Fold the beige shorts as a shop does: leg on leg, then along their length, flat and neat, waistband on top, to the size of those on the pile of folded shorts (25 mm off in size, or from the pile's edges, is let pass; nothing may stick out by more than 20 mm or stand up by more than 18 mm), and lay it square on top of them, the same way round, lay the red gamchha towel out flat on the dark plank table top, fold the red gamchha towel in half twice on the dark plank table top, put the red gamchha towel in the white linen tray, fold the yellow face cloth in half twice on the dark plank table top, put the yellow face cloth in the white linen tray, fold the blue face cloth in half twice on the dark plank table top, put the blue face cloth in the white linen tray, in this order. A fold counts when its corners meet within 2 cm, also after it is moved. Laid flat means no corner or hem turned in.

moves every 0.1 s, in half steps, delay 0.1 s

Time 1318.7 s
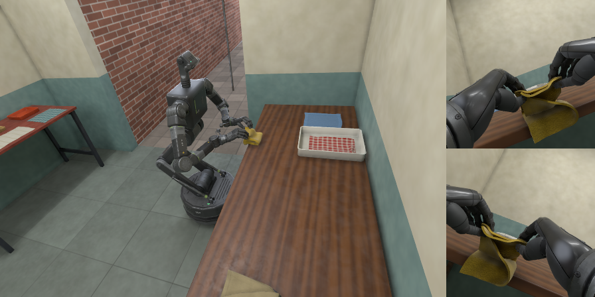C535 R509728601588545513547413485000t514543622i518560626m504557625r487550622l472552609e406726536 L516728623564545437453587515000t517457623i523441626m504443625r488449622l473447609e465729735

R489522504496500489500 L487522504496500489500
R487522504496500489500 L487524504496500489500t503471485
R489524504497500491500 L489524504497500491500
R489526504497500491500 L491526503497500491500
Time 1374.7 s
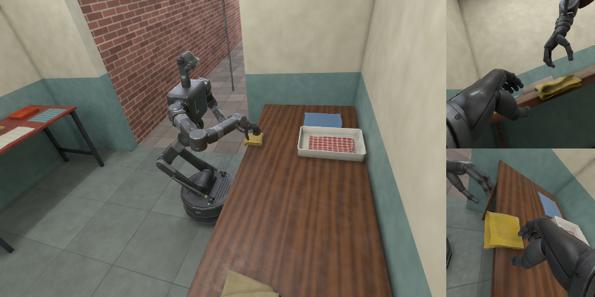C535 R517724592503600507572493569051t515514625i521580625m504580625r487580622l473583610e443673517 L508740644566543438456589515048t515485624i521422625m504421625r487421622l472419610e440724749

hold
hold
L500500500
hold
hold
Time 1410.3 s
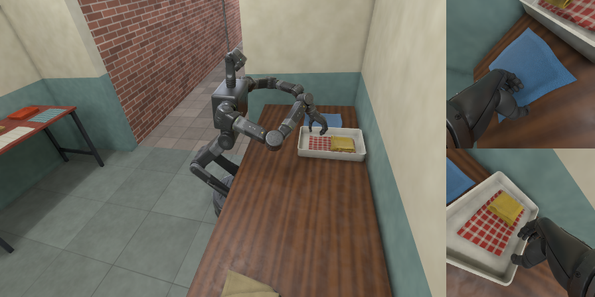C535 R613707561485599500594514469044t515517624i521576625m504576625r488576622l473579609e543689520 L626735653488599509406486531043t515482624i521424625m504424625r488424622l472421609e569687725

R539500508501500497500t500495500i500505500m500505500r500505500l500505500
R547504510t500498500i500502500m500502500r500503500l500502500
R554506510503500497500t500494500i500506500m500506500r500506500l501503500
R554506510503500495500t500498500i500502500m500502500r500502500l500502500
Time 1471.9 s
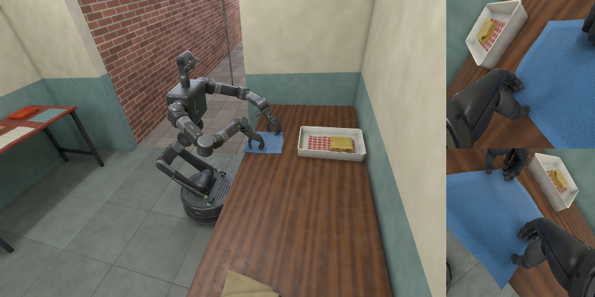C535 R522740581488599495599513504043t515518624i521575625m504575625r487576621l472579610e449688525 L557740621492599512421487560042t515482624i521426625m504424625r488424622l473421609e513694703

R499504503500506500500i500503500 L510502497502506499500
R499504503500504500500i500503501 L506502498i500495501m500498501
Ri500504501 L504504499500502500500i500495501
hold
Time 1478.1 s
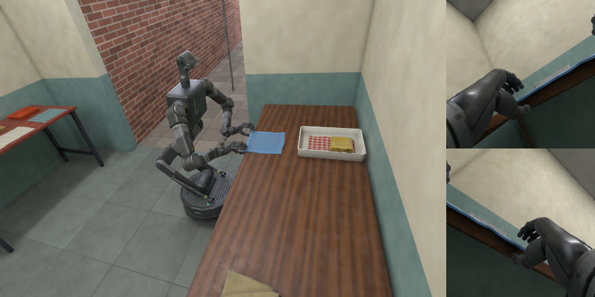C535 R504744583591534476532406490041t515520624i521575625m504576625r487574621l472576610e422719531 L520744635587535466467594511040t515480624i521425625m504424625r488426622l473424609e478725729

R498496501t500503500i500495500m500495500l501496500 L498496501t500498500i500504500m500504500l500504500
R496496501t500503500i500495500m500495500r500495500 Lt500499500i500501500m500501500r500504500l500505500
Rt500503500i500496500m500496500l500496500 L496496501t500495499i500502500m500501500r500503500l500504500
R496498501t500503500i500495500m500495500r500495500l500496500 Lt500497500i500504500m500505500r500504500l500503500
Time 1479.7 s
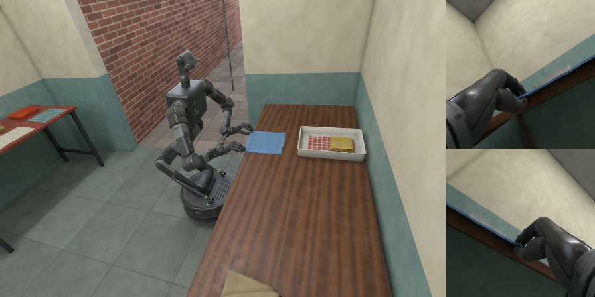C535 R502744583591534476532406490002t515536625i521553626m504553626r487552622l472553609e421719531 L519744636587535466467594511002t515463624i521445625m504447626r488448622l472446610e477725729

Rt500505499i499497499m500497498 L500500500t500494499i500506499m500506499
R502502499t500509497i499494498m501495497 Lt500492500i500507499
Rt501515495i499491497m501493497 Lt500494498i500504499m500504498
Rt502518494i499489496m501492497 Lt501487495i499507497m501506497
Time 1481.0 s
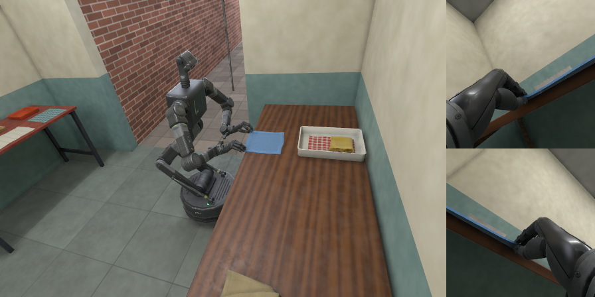C535 R503741583590536476534407489000t516538625i522551626m504551626r487547622l472549609e422718530 L520741635587536466466593511000t515463626i522451625m504451626r488453622l473451610e478724730

R527454493504500513500 L525456494504500513500e525480505
R533456491505500515500t501518494m500494497 L531458492505500515500e526480502
R533460491506500519500 L533460491506500517500e523480501
R533462491506498519500 L533464491506500519500e523480501
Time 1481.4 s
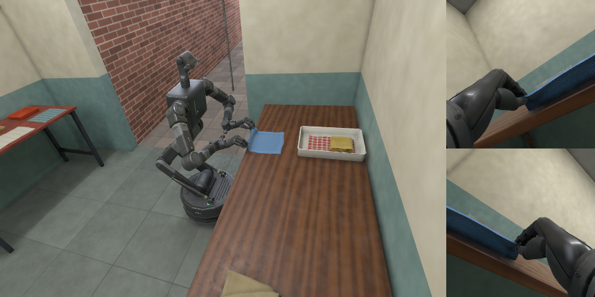C535 R508732582587544477542410486000t516539625i522551626m504550626r487547622l472549609e424713526 L524733634584544468458590514000t515463626i522451625m504451626r488453622l473451610e482721731

R533464491506498519500i498489496 L531466492506500519500e525480498
R531468492506500517500 L530468494506500519500e524480496
R529470493506500517500 L529470493506500517500e523480494
R529472493506500517500m501494497 L527472493506500517500e525480492
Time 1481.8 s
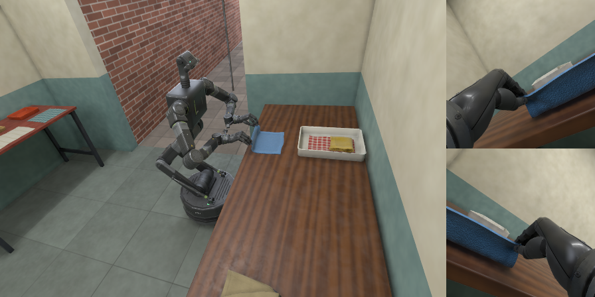C535 R514726580580556480553417483000t516539625i522551626m504550626r487547622l472549609e428708524 L531727633577556470447583517000t515463626i522451625m504451626r488453622l473451610e487717731

R529474493506500517500 L527476493506500517500
R529476493506500517500 L527478493506500517500
R530476494506500517500 L530478494506500517500
R529478493506500517500 L530480494506500517500
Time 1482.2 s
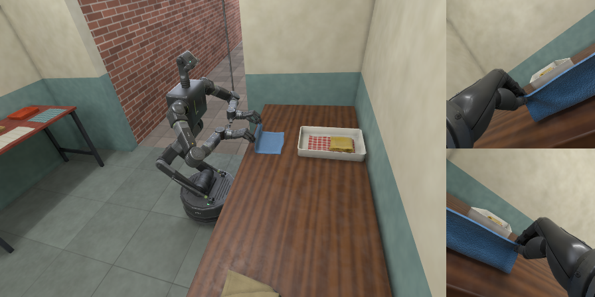C535 R520722579573566482563425479000t516539625i522551626m504549626r487547622l472549609e432703522 L536723631570566472437575521000t515463626i522451625m504451626r488453622l473451610e491713729

R529480493506500517500 L528482495506500517500
R529484493506500519500 L527482493506500517500
R527484493506500517500e525472498 L527484493506500517500
R527486493506500517500e525472498 L527488493506498517500
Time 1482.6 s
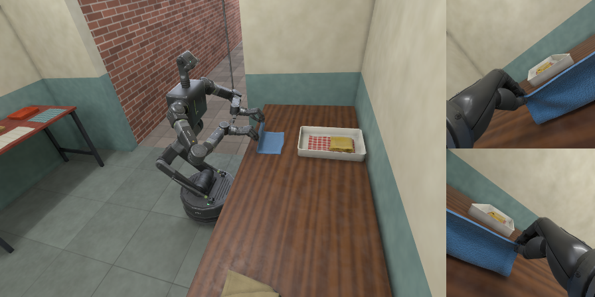C535 R526719577564575485572434477000t516539625i522551626m504549626r487547622l472549609e436699522 L542720630561575475429566523000t515463626i522451625m504451626r488453622l473451610e496709727

R527490493506500517500e523474501 L527490493506498517500
R529496493506500517500 L527494493506500519500
R529498493506500517500 L527498493506500517500
R529502493506500517500 L528502495506500517500
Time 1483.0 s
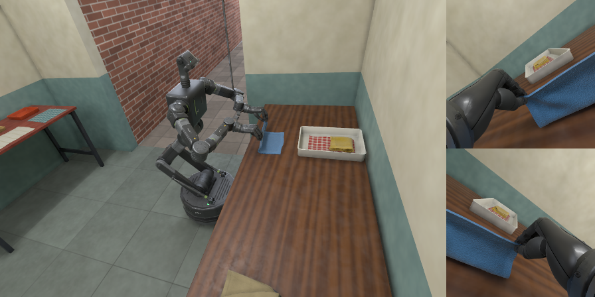C535 R531718576555583488579444474000t516539625i522551626m504549626r487547622l472549609e441694522 L547718629552583478421556525000t515463626i522451625m504451626r488453622l473451610e500705724

R527504493506500517500 L528506495506500517500e519480487
R529506491506500517500 L528506495506500517500
R527510493506500517500 L527508493506500517500
R527510493506500517500 L527508493506500517500
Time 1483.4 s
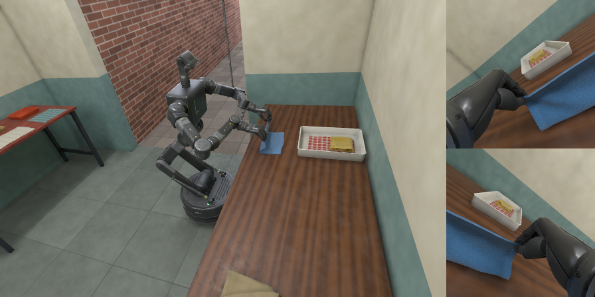C535 R537719575544589492585455472000t516539625i522551626m504549626r487547622l472549609e445692523 L552720628542589482415545527000t515463626i522451625m504451626r488453622l473451610e504702722

R525512494506500517500 L525510494506500517500
R527512493506500517500 L523512494506500517500
R525514494506500517500 L523514494504500518500
R523516493506500517500e523484512 L523516494506500517500
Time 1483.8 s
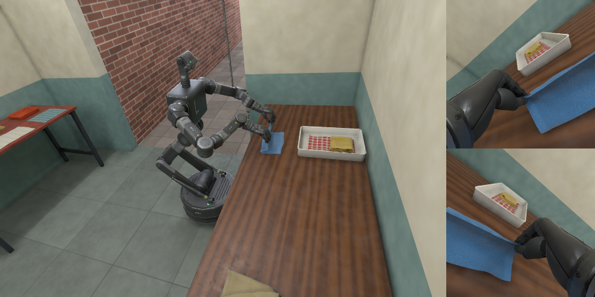C535 R542722573533594495590467471000t516539625i522551626m504549626r487547622l472549609e449690525 L557723626531594485410534529000t515463626i522452625m504452626r488453622l473451610e506700718

R523516494506500517500 L523516494506500517500
R523516494506500517500 L522516495506500517500
R523518494506500517500 L523518494506500517500
R523518493506500517500 L523518494506500517500
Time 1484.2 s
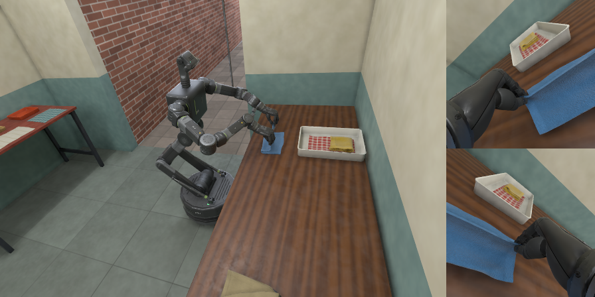C535 R547726572521598499593479470000t516539625i522551626m504549626r487547622l472549609e453687528 L562727625519598489407521530000t515463626i522452625m504452626r488453622l473451610e508698714

R523520493506500517500 L522518495506500517500
R523522494506500517500 L522518495506500517500
R522522495506500517500 L522518495506500517500
R522520495506500517500 L522520495506500517500
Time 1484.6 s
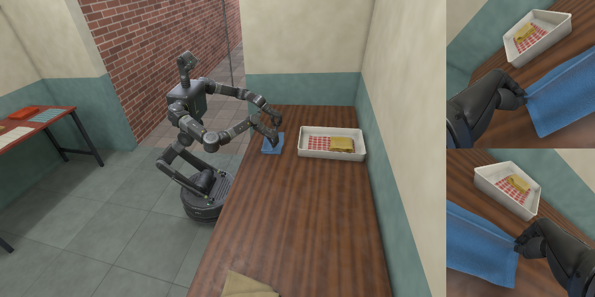C535 R552731571510599503595492469000t516539625i522551626m504549626r487547622l472549609e458687532 L566731624507600493405509531000t515463626i522452625m504452626r488453622l473451610e510697709

R521520493506500517500 L520518496506500517500e511486469
R519522494504500518500 L520520496506500517500e510486467
R517522494503500516500 L517520494505500515500
R512518498504500513500 L511516496504500513500
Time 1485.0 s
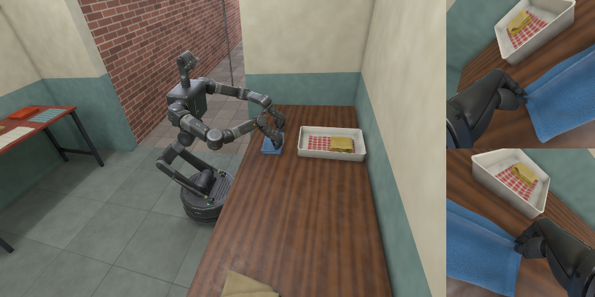C535 R556735570497600507595505469000t516539625i522551626m504549626r487547622l472549609e463686537 L570735623494600496405496531000t515463626i522452625m504452626r488453622l473451610e512694703

R508512498503500510500 L508510498503500510500
L503504501
L500500500501500502500
hold
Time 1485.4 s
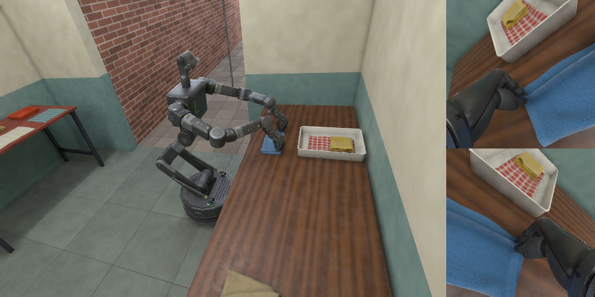C535 R557738570490599509594512470000t516539625i522551626m504549626r487547622l472549609e466686541 L572738623487599499406488531000t515463626i522452625m504452626r488453622l473451610e513694698

L498498501
R500498500
hold
hold
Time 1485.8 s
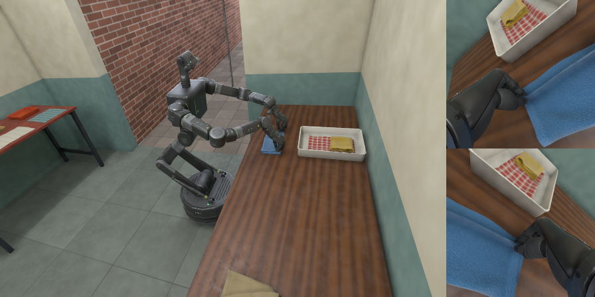C535 R558738570490599509594512470000t516539625i522551626m504549626r487547622l472549609e466686541 L572738623487599499406488531000t515463626i522452625m504452626r488453622l473451610e513694698

hold
hold
R496496499 L496496501
hold
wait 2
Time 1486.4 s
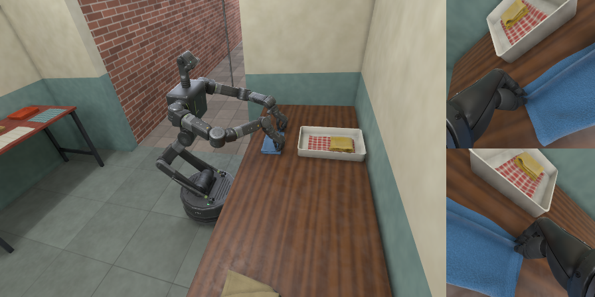C535 R557738570490599509595512470000t516539625i522551626m504549626r487547622l472549609e466686541 L572738623487599499406488531000t515463626i522452625m504452626r488453622l473451610e513694698

L503498501
L506498498
R500498500t500513495i499493497m500498498r500502500l500503500 L506498498t501484494i499504498m500502498r500498500l499497500
R502498499501500502500t500507497i499497498m500501499r500504500l500504500 L506498498t500490497i499500500m500500499r500497500l499495500
R504498501t499497499i499507500m500509500r500510500l501508500 L504496499t500500499i499492501m500492500r500491500l499492500
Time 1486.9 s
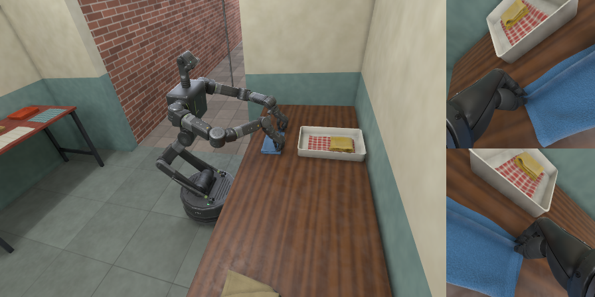C535 R557738569490599509594512469000t516539625i522551626m504549625r487548622l472549609e466686541 L573738622487599499406488531000t515463626i522452625m504452626r488452622l473451610e513693697

R506498500t500503499i500503500m500504500r500504500l500504500 L503496497t500495499i500493502m500497500r500496500l500496500
R506498500t500498499i500508498m500508500r500507500l500506500 L503496497t501500499i500490500m501492500r500493500l499494500
R506496498t500498500i500505498m500503500r500503500l500505500 L504498499t501497499m500499500r500499500l500498500
R506496498t500491500i499510498m500508500r500508500l500509500 L506498498t501504498i500491497m500494499r500494500l500494500
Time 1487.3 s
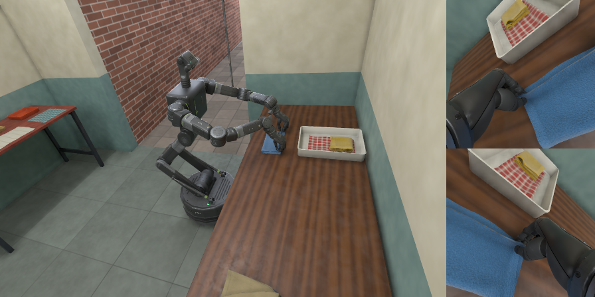C535 R559738569489599509594513469002t515538624i521556625m504555625r487555622l472556609e467686542 L574738622487599499406488531001t514462625i521445627m504445626r488445622l472444610e513693696

R508496498t500496500i500503500m500503500r500504500l500505500 L508498498t500502500i500499500m500499500r500498500l501498500
R510498499t500492500i500506501m500507500r500508500l500508500 L509496495t500507500i500497500m500494500r500493500l500494500
R510498497t500496500i500502501m500504500r500505500l500505500 L510498497
R510498497t500493500i500506501m500508500r500508500l500508500 L510498497t500510500i500493500m500491500r500491500l500493500
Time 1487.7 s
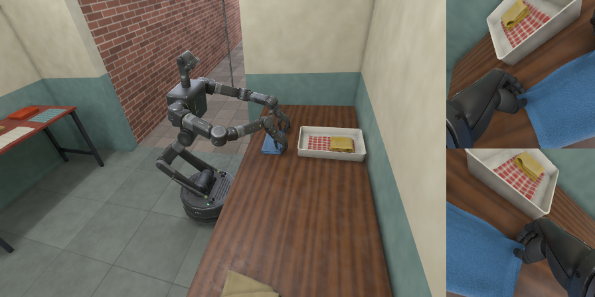C535 R561738569489599509594513470017t515531624i521563624m504562625r487563622l472565609e468685544 L576738621487599499406488531010t515465624i521439625m504441625r488440622l473438610e514693695

R508496498t500497500i500502500m500503500r500503500l500503500 L508498498t500503500i500499500m500498500r500498500l500498500
R506496498t500494500i500506500m500506500r500506500l500506500 L505496496t500506500i500495500m500495500r500495500l500494500
R504494499t500497500i500503500m500502500r500502500l500502500 L504494499t500502500i500498500m500498500r500498500l500497500
R504488499t501494500i500506500m500506500r500506500l500506500 L504488499t500508500i500492500m500492500r500493500l500492500
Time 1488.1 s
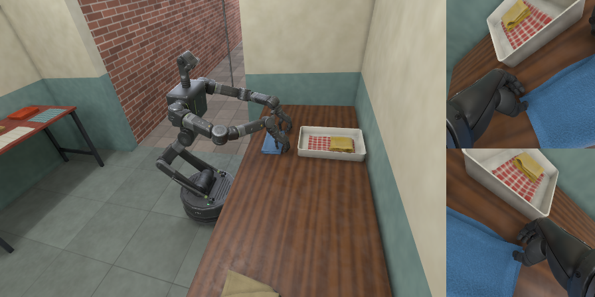C535 R563738568489599509594513470029t514525624i521569625m504569625r487570622l472572609e469685545 L578738621487599499406488531022t515472624i521435625m504434625r488434622l472432610e514692693

R502480499t501497500i500503500m500502500r500502500l500502500 L502480499t500502500i500498500m500498500r500498500l500498500
R497474499t500494500i500505500m500506500r500505500l500505500 L500472500t500506500i500494500m500494500r500494500l500494499
R496470499t500497500i500502500m500503500r500502500l500502500 L496468501t500502500i500498500m500498500r500498500l500498499
R494466502t500495500i500505500m500505500r500505500l500505500 L492466502t500508500i500493500m500493500r500493500l500493500
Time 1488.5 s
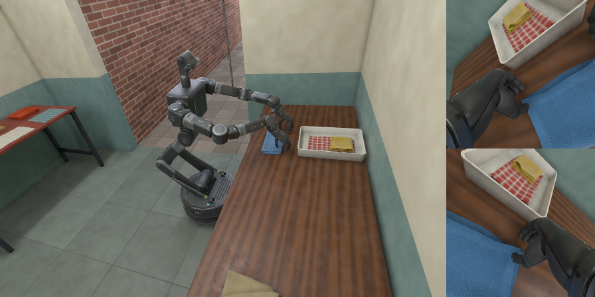C535 R563735568489599509594513470040t515520624i521574625m504574625r487575622l472577609e470684545 L578735620487599499406488531034t515478624i521429625m504429625r488428622l473426609e514690692

R490464503t500497500i500503500m500502500r500503500l500503500 L490464503t500502500i500498500m500498500r500498500l500498500
R489466504t500497500i500503500m500503500r500503500l500503500 L490468503t500506500i500495500m500495500r500495500l500495500
R490472503t500498500 L490472503
R492484502e501488496 L492484502i500497500
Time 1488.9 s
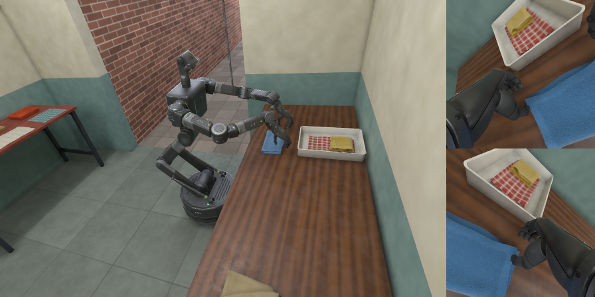C535 R562729568489599509594513470049t515515624i521579625m504579625r487579622l472581609e469681544 L577729621487599499406488531044t515483624i521423625m504423625r488423622l473421609e515688694

hold
hold
hold
R497498505499496498500t500499500i500501500m500501500r500501500l500501500 L485494511497500497500
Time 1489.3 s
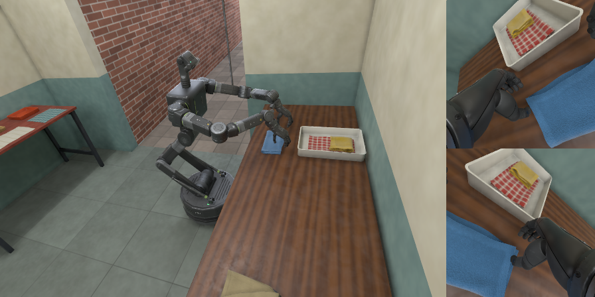C535 R561727568489599509594513469051t515514624i521579625m504580625r487580622l472582609e469680543 L577727621487599499406488531050t515486624i521421625m504420625r488420622l473418609e515688694

R495498510499490498500t500497500i500503500m500502500r500503500l500503500 L470490523495500491500t500499500e493510551
R492498515499480496500 L454486538491502484500e487516582
R492496520499474496500i500503500m500502500r500502500 L442482546487504481500i500501500m500501500l500501500
R490498522499472496500t500498500m500502500r500502500l501501500 L434484549485504480500
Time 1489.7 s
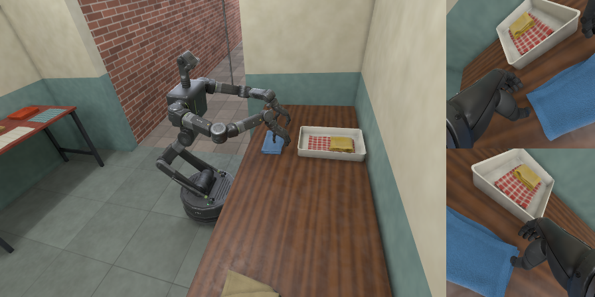C535 R561727570490599508596512476055t515512624i521582625m504582625r487582622l472585609e468680542 L572726624493600496405494531050t515486624i521421625m504420625r488420622l473418609e514690703

R491496524499472496500t500498500i500502500m500502500r500502500l501502500 L435486545484504478500
R490498522498472494500t500498500i500502500m500502500r500502500 L435494538484504478500
R490498522498472494500t500498500m500502500r500502500l500502500 L437498531485504480500r500501500
R489500525497474497500t500497500i500502500m500503500r500503500 L437500527485504480500
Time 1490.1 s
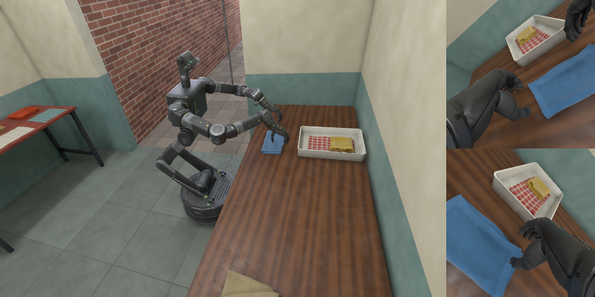C535 R560727574492600505599509495059t515510624i521584625m504584625r487584622l473587609e467681541 L560724633508599485407512533049t515485624i521421625m504421625r488420622l473419609e507695722

R490500528499472496500l500502500 L439502526484504478500
R491500530499472496500t500497500i500503500m500503500r500503500l500502500 L441504526484504478500
R490502528498472494500 L443504525486504477500t500499500e454510559
R491502530498472494500t500497500i500503500m500502500r500502500l500502499 L442504523486504477500i500501500
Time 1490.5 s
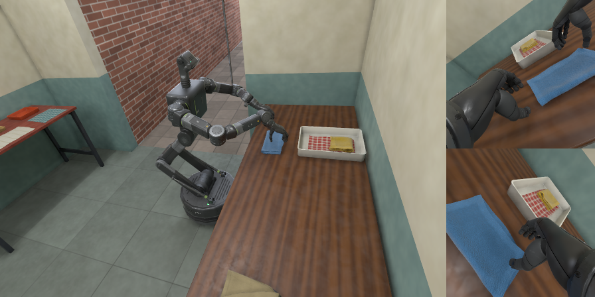C535 R558728579494600502599506513065t515507624i521586625m504587625r487588622l472590609e466683540 L549724638522594475411530533049t515485624i521421625m504421625r488421622l473419609e498699735

R489502531499472496500 L442506523484504476500
R491502530499474496500t500498500i500502500m500502500r500502500l500503499 L444508521484506478500
R490504528499474496500 L445508520484506478500
R492506526499474496500t500498500i500502500m500502500r500502500l499504499 L447510519484504476500
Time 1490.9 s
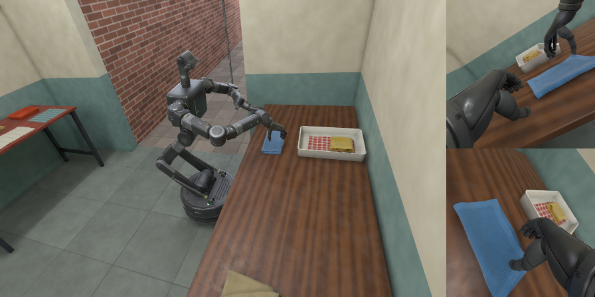C535 R557728585497600500595503532070t515504624i521589625m504589625r487590622l473589609e466684541 L539725642535586464418547532048t515485624i521422625m504421625r488421622l473419609e488701746

R491506524499476496500m500502500 L449512519484504476500
R492504521499478496500t500498500i500502500m500502500r500502500l500502499 L451512516486504475500
R492506520499480496500 L451512516486504475500e445512526
R493506517499482496500t500498500m500501500l500503499e503500503 L449516512484504476500e445516520
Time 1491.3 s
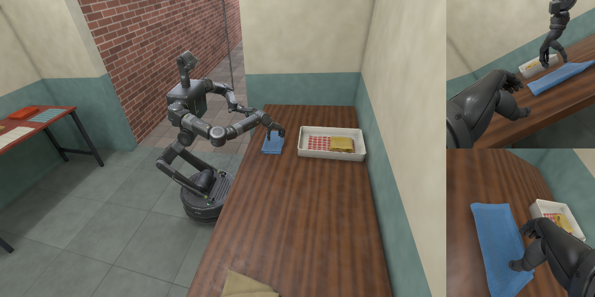C535 R556730590499600498588501547074t515502624i521591625m504591625r487592622l472592608e467686542 L529727646547575454427563528048t515485624i521422625m504421625r488421622l473419609e476704753

R492510515499482496500i500502500m500502500r501502500 L453522509484504476500e446520514
R492508515499482498500 L453528505484504476500
R492512513499484498500t500499500l500502499 L452534501486504477500
R494514513499484498500 L451540497486504475500
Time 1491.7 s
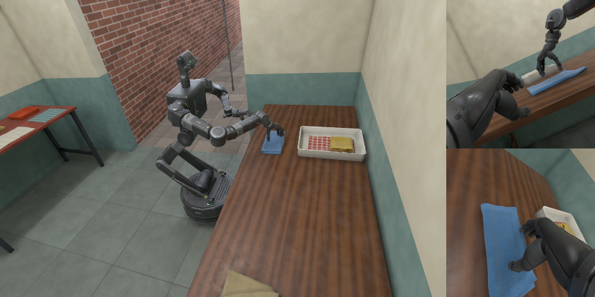C535 R555732594502600497582500558078t515501624i521593625m504593625r488594622l472594607e467686542 L521731648557561446439576522048t515485624i521422625m504421625r488421622l473419609e465708756

R493516511499486498500 L453540497486504475500
R494512508499490498500 L460534494487504481500
R496508506499492498500 L471524495489502487500
L484512497493502492500
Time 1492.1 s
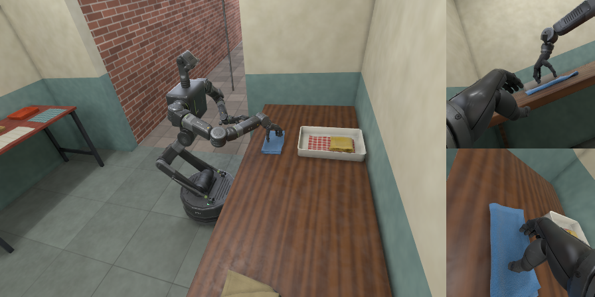C535 R554735596503600497576500565079t514500624i521594625m504594625r488594622l473593608e467688544 L512739647564547439452586516048t515485624i521422625m504421625r488421622l473419609e457714755

hold
L497498499
hold
hold
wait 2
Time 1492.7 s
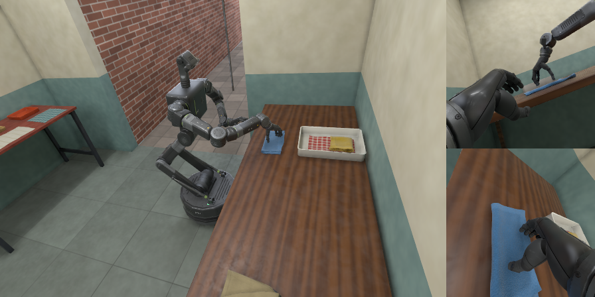C535 R554736597504600497574500567079t514500624i521594625m504594625r488594622l473593608e467688544 L510740647565543437455588514048t515485624i521422625m504421625r488421622l473419609e456716754

R499498496 L499498498
hold
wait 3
R497500499
R497502499
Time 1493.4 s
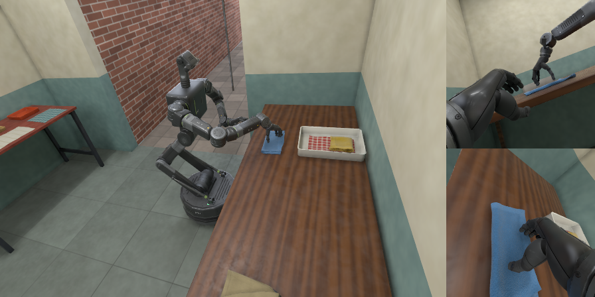C535 R554736596504600497574500567079t514500624i521594625m504594625r488594622l473593608e467688544 L510740647565543437455588514048t515485624i521422625m504421625r488421622l473419609e456716753

R497504499
R497506499
R498508501
R498508501
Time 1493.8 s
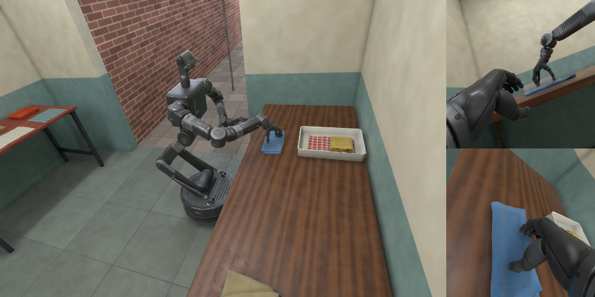C535 R554737596504600497574500567079t514500624i521594625m504594625r488594622l473593608e467689544 L510740647565543437455588514048t515485624i521422625m504421625r488421622l473419609e456716753

R497508499
R497508499
R497508499
R500506500
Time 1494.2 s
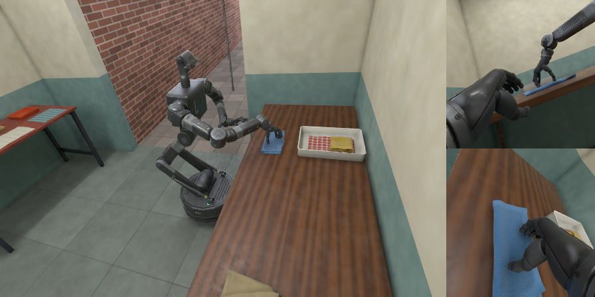C535 R553739596503600497574500567079t514500624i521594625m504594625r488594622l473593608e467690544 L510740647565543437455588514048t515485624i521422625m504421625r488421622l473419609e456716753

R499506498
R497506499
R497506499
R497506499498500501500
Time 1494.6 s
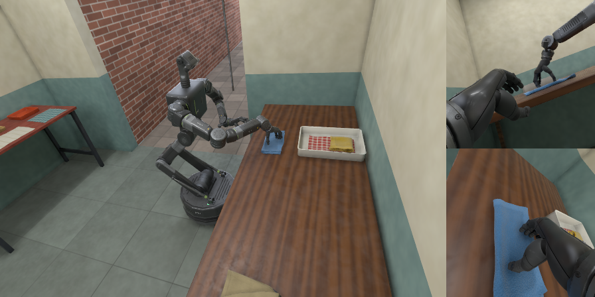C535 R553740596504600497574499567079t515500624i521594625m504594625r488594622l473593608e466691544 L510740647565543437455588514048t515485624i521422625m504421625r488421622l473419609e456716753

Rt501500500
L499498498
Rm501500501
hold
Ri499500501
R497504499500502500500t501499500
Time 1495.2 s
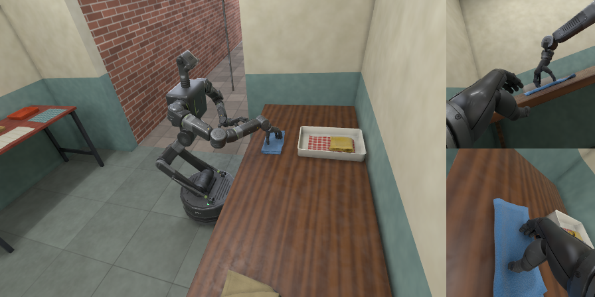C535 R554740596504600496574500567079t515500624i521594625m504594625r488594622l473593608e467691545 L510740647565543437455588514048t515485624i521422625m504421625r488421622l473419609e456716753

R497504499500506500500
R497506499501510502500
R497506499499516503500i500500499m500501500
R497504499499520503500t501500501
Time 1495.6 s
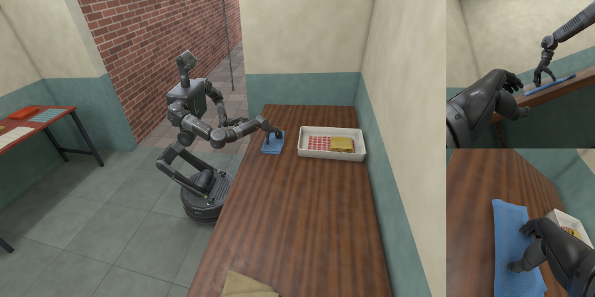C535 R554740597504600496577499563080t515499624i521594626m505594626r488594622l473593608e466691544 L510740647565543437455588514048t515485624i521422625m504421625r488421622l473419609e456716753

R497504499498520501500
R497506497500520500500
R497506497500522500500
R495504497501522502500t501502500i500497500m499499500r500496500l500498501
